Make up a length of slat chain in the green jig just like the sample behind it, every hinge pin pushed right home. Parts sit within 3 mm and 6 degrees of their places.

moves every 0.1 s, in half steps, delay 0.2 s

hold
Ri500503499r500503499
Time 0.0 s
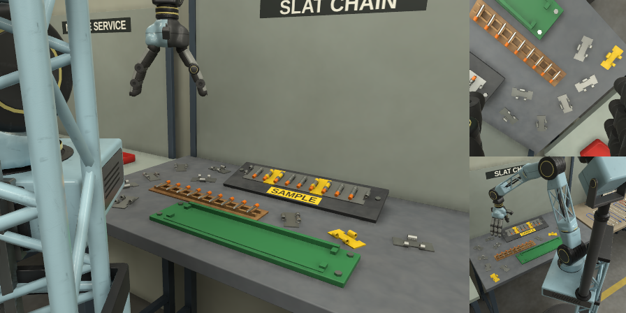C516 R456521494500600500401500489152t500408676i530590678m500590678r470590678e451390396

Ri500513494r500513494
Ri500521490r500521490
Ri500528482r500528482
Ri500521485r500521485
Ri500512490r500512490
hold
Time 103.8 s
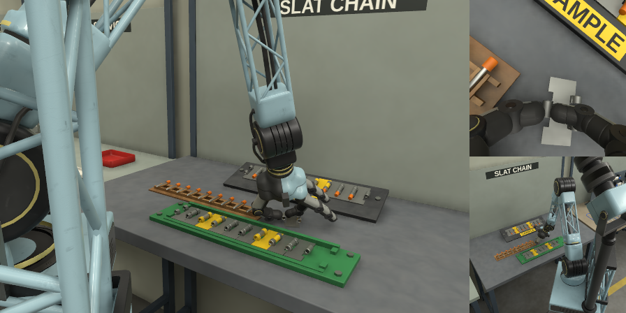C516 R535597457516586548598481502005t500484658i530614666m500513660r470614665e490432389

Ri500493504r500492505
Ri500493504r500492505
R500502500i500493504r500492505
hold
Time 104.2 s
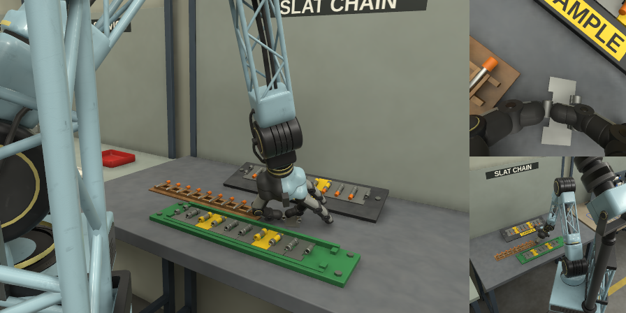C516 R535597457516586548598481502005t500484658i530605671m500513660r470605671e490432389

Rt500508495i500496502m500487492r500496502
Rt500509494m500484491
Rt500511493m500482489
Rt500513492i500498500m500480487r500498501
Rt500514491m500477485r500497501
Rt500515490i500498501m500475483
Ri500498501
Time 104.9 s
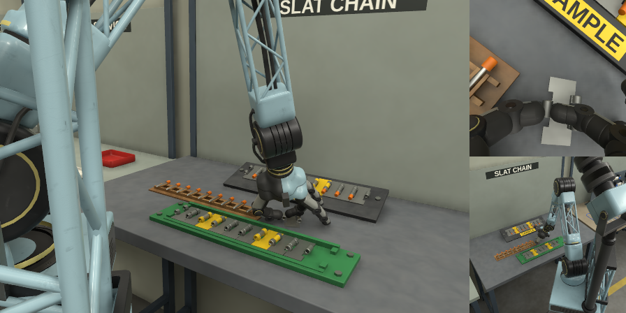C516 R535597457516586548598481502005t500484658i530596675m500513660r470599675e489432389

Rr500496501
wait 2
R498482499
R500464497499498502500
R503462490499490502500t500514490m500478485r500498501
R507472483502484501500t500512492i500499500m500482489e514488449
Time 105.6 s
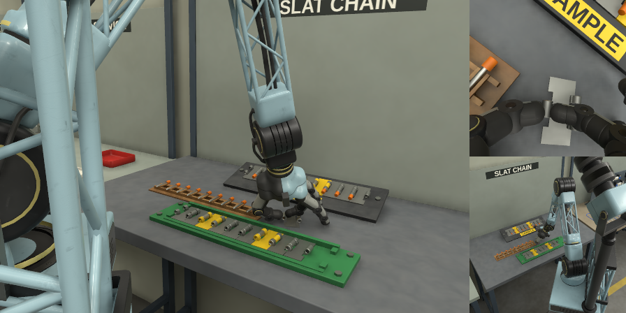C516 R535596457516586548598481502005t500484658i530595676m500512660r470596675e489431388

R510478480502480501500t500511493m500485490e504490466
R507478480500478500500t500512492m500482489e493490483
R507478476500474500500t500513491m500480487e488492496
R511484471500458500500t500515490i500501500m500478485r500501500e489498512
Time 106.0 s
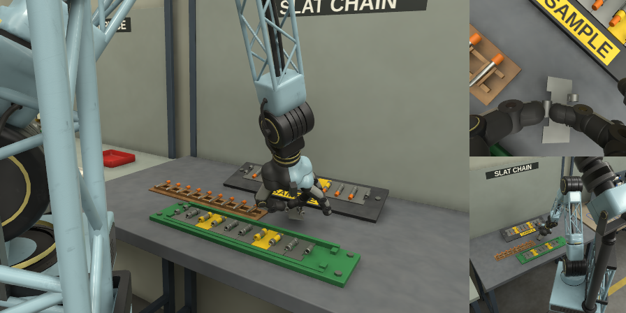C516 R536589454511586550598481512004t500484658i530594677m500512660r470594676e490428378

R514488466500442500500t500516489m500477484e505508513
R516490460500430500500t500517489m500476484
R518492454500420500500
R520496451500414500500
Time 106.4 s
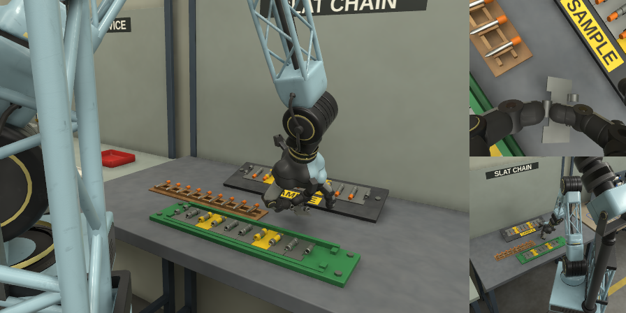C516 R537585448496586551590481540004t500485658i530594676m500512660r470595676e489428378

R522498452499410502500
R521500453499410502500
R520500455500410500500
R518500454500410500500
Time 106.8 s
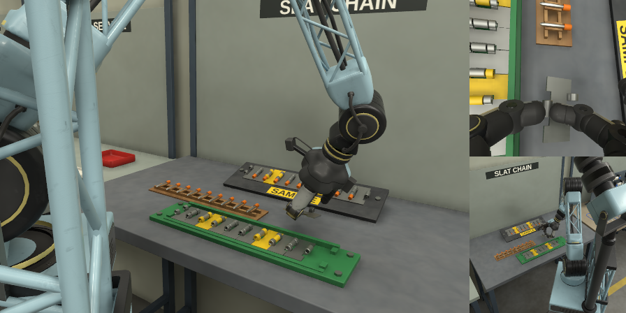C516 R541584438468586539550481584004t500485659i530594676m500512661r470595676e499434379

R517500456499410502500
R516500457499410502500
R515502459500408500500
R513502458500408500500
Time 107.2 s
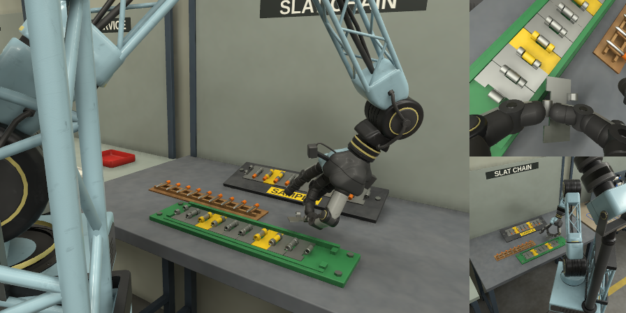C516 R545584427450586511489481597004t500485659i530594676m500512661r470595676e507441383

R514502456499410502500
R515504452499418502500
R515508442500436500500
R513512443500458500500
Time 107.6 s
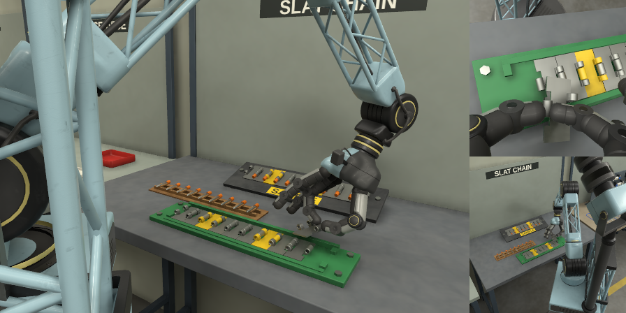C516 R548584416454586478431481570004t500485658i530594676m500512661r470595676e509445387

R509518463500480500500
R505518486
R501510496
R498502499
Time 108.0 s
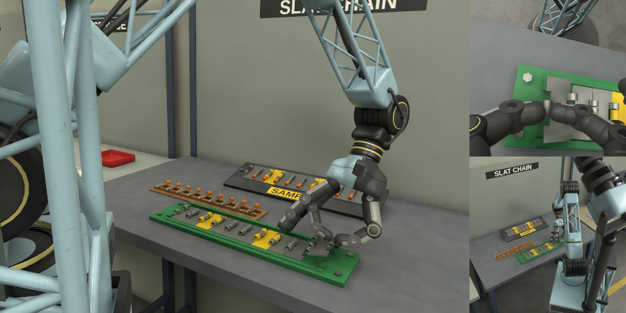C516 R552587405463586465412480544004t500485658i530594676m500512661r470595676e509445386

hold
hold
R502504501506508509500
R504510501508518516500
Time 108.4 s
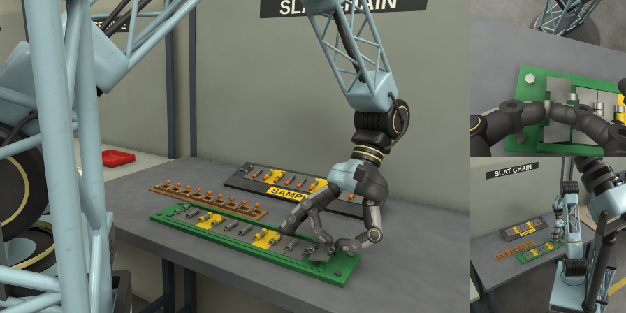C516 R552588404463586464412480544004t500485658i530594676m500512661r470595676e509445386

R506512499507514515500
R499508504m500475482
R491502509
R489500509
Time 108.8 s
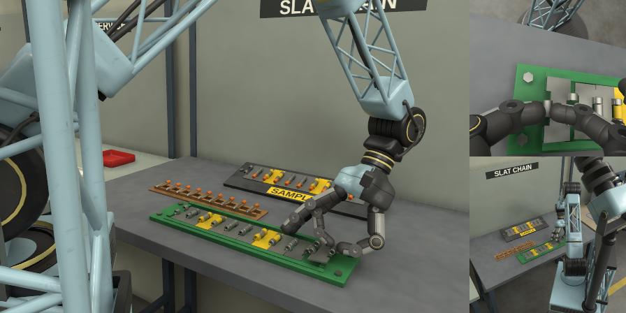C516 R553590405454584471418472550004t500485658i530594676m500512661r470595676e515449384

R490500507
R490500507
R492500504500502500500
hold
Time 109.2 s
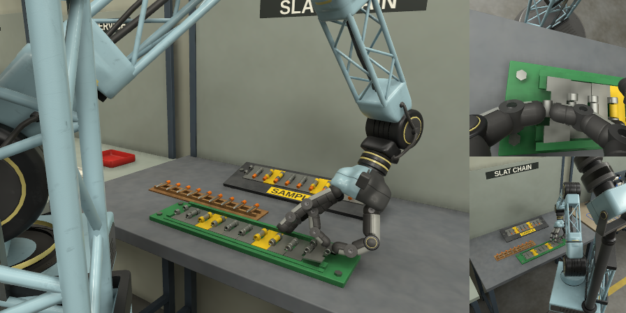C516 R550590406453584471418471549004t500485659i530594676m500512661r470595676e514449384

hold
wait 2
R501500498
R501504498
R501510498
